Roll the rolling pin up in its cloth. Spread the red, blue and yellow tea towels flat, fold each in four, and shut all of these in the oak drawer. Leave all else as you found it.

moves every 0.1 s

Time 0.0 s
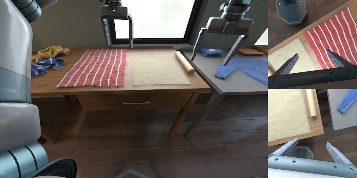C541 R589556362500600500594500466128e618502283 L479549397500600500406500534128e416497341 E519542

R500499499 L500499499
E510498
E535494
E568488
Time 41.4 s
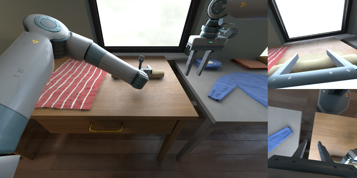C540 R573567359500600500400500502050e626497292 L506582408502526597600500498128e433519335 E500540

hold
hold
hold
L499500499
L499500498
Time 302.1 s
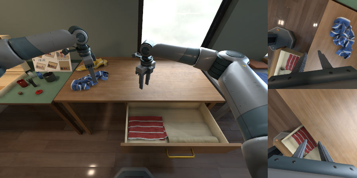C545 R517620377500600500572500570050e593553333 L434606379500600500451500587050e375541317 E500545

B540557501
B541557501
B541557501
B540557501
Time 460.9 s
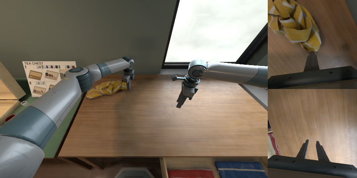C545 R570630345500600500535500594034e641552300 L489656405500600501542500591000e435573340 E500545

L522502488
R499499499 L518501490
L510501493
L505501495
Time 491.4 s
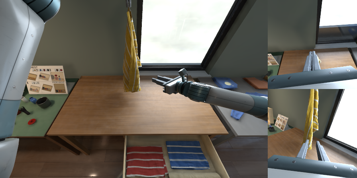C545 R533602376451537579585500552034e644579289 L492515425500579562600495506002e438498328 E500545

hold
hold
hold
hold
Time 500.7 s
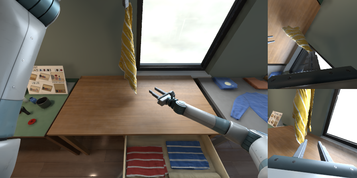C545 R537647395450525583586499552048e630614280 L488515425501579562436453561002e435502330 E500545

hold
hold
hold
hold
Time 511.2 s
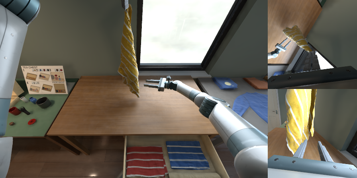C545 R524651421409520535536500593048e596603318 L489515410501579562436453561002e424501328 E500545

R496499502500498500500
R498499500500499500500
hold
hold
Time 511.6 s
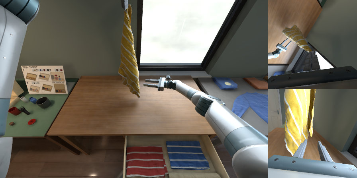C545 R524652421408520534535500594048e592602320 L488516410501579562436453561002e423501328 E500545

hold
hold
hold
R499497497 L500499498
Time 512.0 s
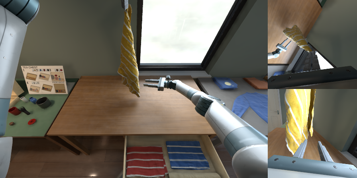C545 R524652422408520534535500594048e592602320 L488515410501579562436453561002e423501328 E500545

hold
hold
hold
hold
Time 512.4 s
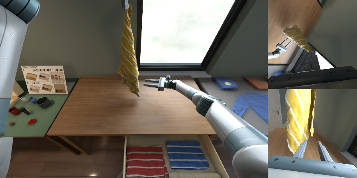C545 R524651421408520534535500594048e593602320 L489516410501579562436453561002e424501328 E500545

hold
hold
hold
hold
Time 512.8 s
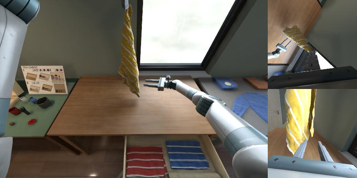C545 R524651421408520534535500594048e593602320 L489516410501579562436453561002e424501328 E500545

hold
hold
hold
hold
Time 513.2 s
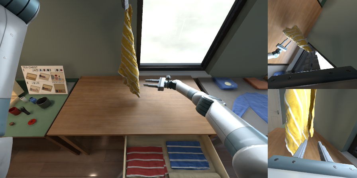C545 R524651421408520534535500594048e593602320 L489516410501579562436453561002e424501328 E500545

hold
hold
hold
hold
hold
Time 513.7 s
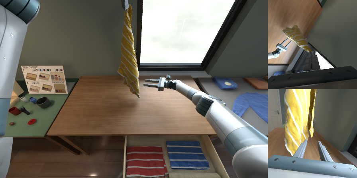C545 R524651421408520534535500594048e593602320 L489516410501579562436453561002e424501328 E500545

hold
hold
hold
hold
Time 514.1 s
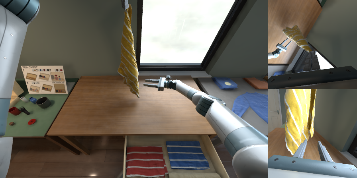C545 R524651421408520534535500594048e593602320 L489516410501579562436453561002e424501328 E500545

hold
hold
hold
hold
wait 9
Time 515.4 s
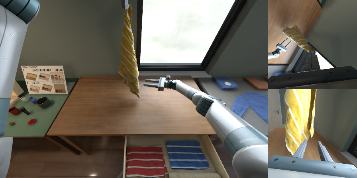C545 R524651421408520534535500594048e593602320 L489516410501579562436453561002e424501328 E500545

hold
hold
hold
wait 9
R496499498500500500490
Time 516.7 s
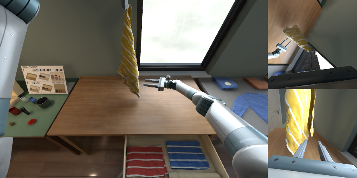C545 R524651421408520534535500594048e593602320 L489516410501579562436453561002e424501328 E500545

R492499498500501500500
R486500499
R482501499500502499500
R476501501500503499500
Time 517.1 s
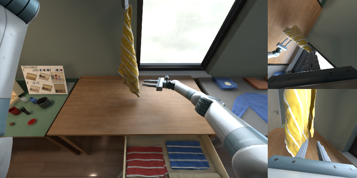C545 R520652422408520535536500593038e592603320 L489516410501579562436453561002e424501328 E500545

R473502502500504499500
R471502503500504500500
R471502504500504500500
R470502505500504500500
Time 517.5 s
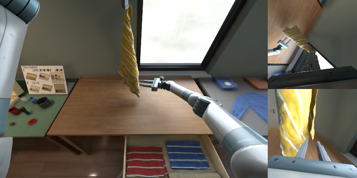C545 R511653423410521539540500592038e589605320 L489516410501579562436453561002e424501328 E500545

R471502507500505500500
R472502508500505500500
R473501510500504500500
R476500510500503499500
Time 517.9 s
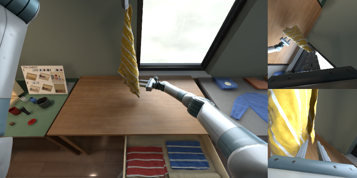C545 R501654427412521544545500590038e582606321 L489516410501579562436453561002e424501328 E500545

R479499510500503499500
R484499507
R488500505500502500500
R493499502
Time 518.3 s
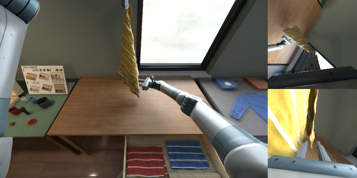C545 R495655430414521546547500588038e574606324 L489516410501579562436453561002e424501328 E500545

hold
hold
R500498498
hold
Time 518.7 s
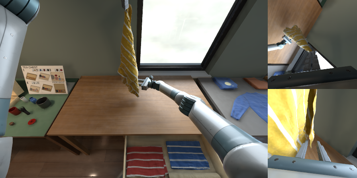C545 R494655431414521546547500588038e573606324 L489516410501579562436453561002e424501328 E500545

hold
hold
hold
hold
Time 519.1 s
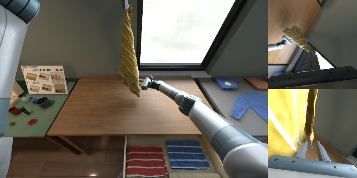C545 R494655431414521546547500588038e573606324 L489516410501579562436453561002e424501328 E500545

hold
hold
hold
hold
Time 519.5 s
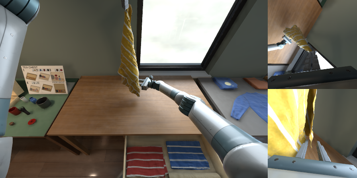C545 R494655431414521546547500588038e573606324 L489516410501579562436453561002e424501328 E500545

hold
hold
hold
hold
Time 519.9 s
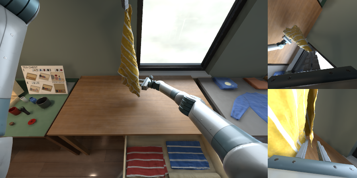C545 R494655431414521546547500588038e573606324 L489516410501579562436453561002e424501328 E500545

hold
hold
hold
hold
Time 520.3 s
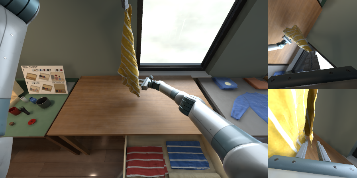C545 R494655431414521546547500588038e573606324 L489516410501579562436453561002e424501328 E500545

hold
hold
hold
hold
hold
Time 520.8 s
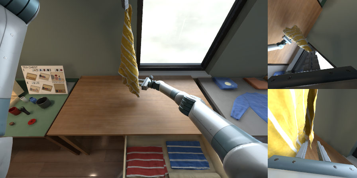C545 R494655431414521546547500588038e573606324 L489516410501579562436453561002e424501328 E500545

R501498497500500500475
R503497496
R505497495
R507497494
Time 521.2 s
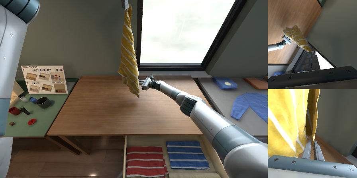C545 R495655430414521546547500588013e574606323 L489516410501579562436453561002e424501328 E500545

R506498494
R506498495
hold
hold
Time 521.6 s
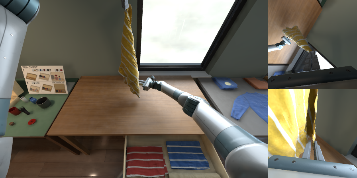C545 R497655430414521546547500588013e577606323 L489516410501579562436453561002e424501328 E500545

hold
R499498497500500500494
R500498497500500500494
hold
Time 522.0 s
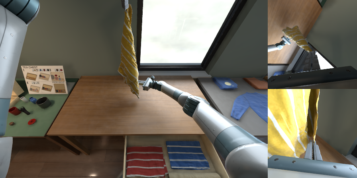C545 R497655429414521546547500588003e578606323 L489516410501579562436453561002e424501328 E500545

R500498498500500500495
hold
hold
hold
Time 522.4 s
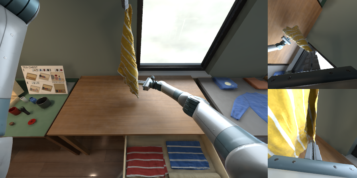C545 R497655429414521546547500588002e578606323 L489516410501579562436453561002e424501328 E500545

hold
hold
hold
hold
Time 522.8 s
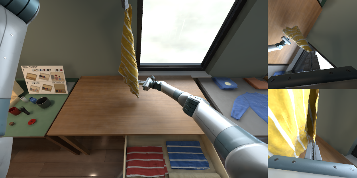C545 R497655429414521546547500588002e578606323 L489516410501579562436453561002e424501328 E500545

hold
hold
hold
hold
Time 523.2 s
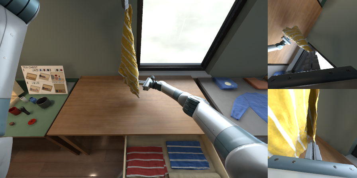C545 R497655429414521546547500588002e578606323 L489516410501579562436453561002e424501328 E500545

hold
hold
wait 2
R505496495500502500500 L498499498500499500500
R511494492500504500500 L496500498499498499500
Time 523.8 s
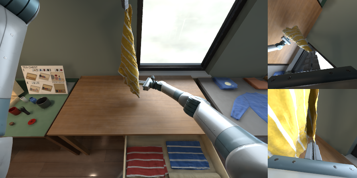C545 R498654429414521547548500588002e579606322 L489516410500579561436453561002e424501328 E500545

R520492488500507499500 L493501497498496498500
R525489484501509499500 L490502496497495497500
R532485479500511500500 L486504495496494496500
R536483474500513500500 L483506494496493495500
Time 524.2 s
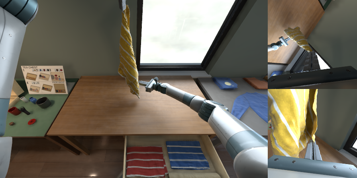C545 R507651424421522557558500581002e596607316 L485517409500581558431458558002e422501328 E500545

R538480472500514500500 L482508493496492494500
R537480469500514499500 L480509492495491494500
R536480468499513499500 L479510491495490494500
R534480466498513499500 L478512490495489494500
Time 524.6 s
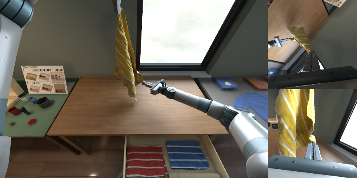C545 R520644414432524569571500570002e616605305 L478520407500584554422466552002e417503328 E500545

R533481465498512499500 L478514489495489493500
R531481464498512498500 L477515488495489493500
R530479464498512498500 L476516487495489493500e480510499
R529478464498512498500 L475516486495488493500e479510498
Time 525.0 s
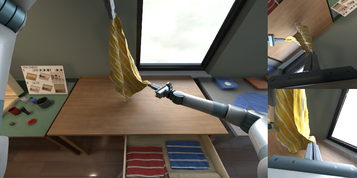C545 R531638401443527578581500559002e630599295 L471526404500587549413476543002e410507328 E500545

R529475466497510497500 L474518485494487493500e479511498
R528473469495507496500 L474520484494487494500
R527470472492501493500e528451493 L474521484494487494500e476511496
R525469475490495491500e527440495 L474522483495488495500e474506492
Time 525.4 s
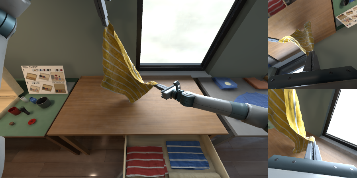C545 R541629391451535580585499553002e640589289 L462533399499591542406485530002e402510327 E500545

R522466477488491490500e524434497 L475521482495488495500e473505490
R520465478488490490500e520434497 L476521481495489495500e475508492
R519463480488490490500e516436496 L477521481495489495500
R518463481488490490500e512442495 L477522482496489496500
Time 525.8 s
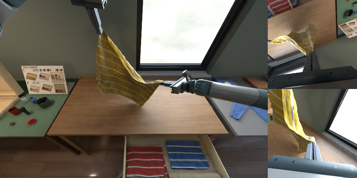C545 R548617384448552568578497562002e648567287 L454541394499593537402492518002e392513324 E500545

R516463482488490490500 L478522482496489496500
R515463482487490490500 L479523481495489495500
R513464481488489489500 L480522480495489495500
R510467481489488488500 L482521479495489496500
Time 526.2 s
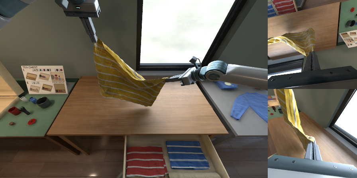C545 R554606377448567553570498571002e651549284 L447549388499595533400498505002e384518321 E500545

R508470481491488487500 L483520479495490497500
R507472482493487486500 L484520479496492498500
R507474483495487485500 L485519479496493498500
R508475483496487485500 L486519479496493498500
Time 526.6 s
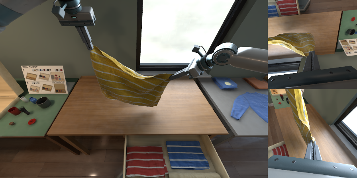C545 R557597371453579539558494581002e650541285 L442556381499596528400500495002e377522319 E500545

R508476482496487485500e491476509 L486519479495493498500
R508476483496487485500 L487518479495493498500
R508477483496487484500 L487518478496494499500
R508479484496488484500 L488518478496494499500
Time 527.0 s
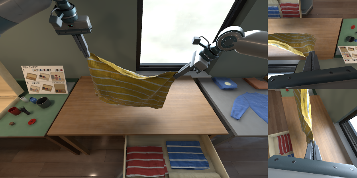C545 R560589366463588529543489590002e647533288 L438563374499597523401502487002e372526316 E500545

R507480484497488484500 L488518478496494499500
R507481485497488485500 L489516479496493498500e488507491
R507482485496487485500 L490516478496493498500
R507483485496487485500 L491515478495493498500
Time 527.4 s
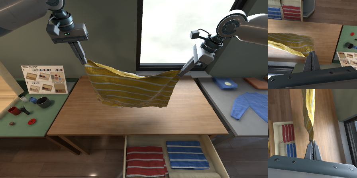C545 R563583361476595520527486595002e644526291 L434568367499598518402503478002e367529312 E500545

R506483486496487484500 L492515478495493499500
R505485486496488484500e482477514 L494515478495493499500
R505487488496488485500e482479513 L495514478496494499500
R504490489497489487500e484482511 L496512480497495499500
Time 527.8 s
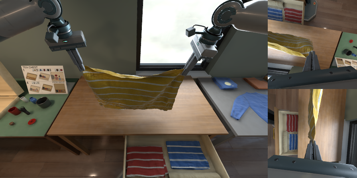C545 R564578357491599513510487599002e638519295 L432574360499599513404503471002e363531309 E500545

R504493491498491489500 L497509483497496499500
R503495493498493491500 L499506487498496499500
R502496495 L500504491498497499500
R501498497499498497500
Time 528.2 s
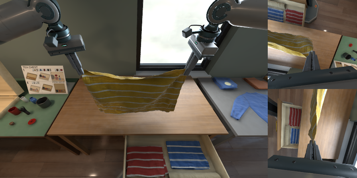C545 R565577355500599511501489599002e635515298 L431577356499599511406503467002e361533308 E500545

hold
hold
hold
hold
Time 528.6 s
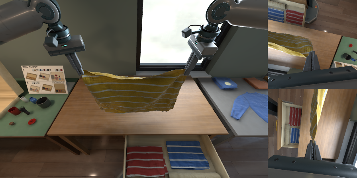C545 R565577355501599511501489599002e634514298 L431577356500599510406503466002e361533308 E500545

hold
R501500499 L501499499
hold
hold
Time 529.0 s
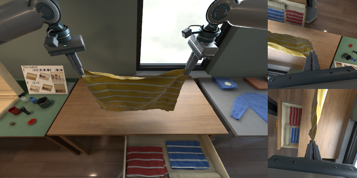C545 R566577355501599511501489599002e634515298 L431577356500599510406503466002e361533308 E500545

hold
hold
L500499498
hold
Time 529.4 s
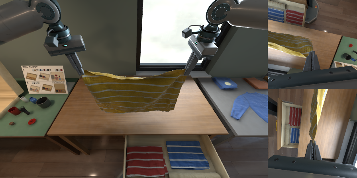C545 R566577355501599511501489599002e634515298 L432577356500599510406503466002e361533308 E500545

hold
hold
hold
hold
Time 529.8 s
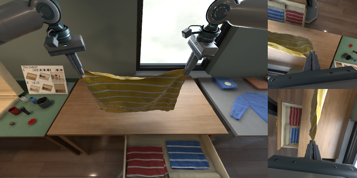C545 R566577355501599511501489599002e634515298 L432577356500599510406503466002e361533308 E500545

hold
hold
hold
R500499499 L500499499501500500500
R500499502501499500500 L499499503501501500500
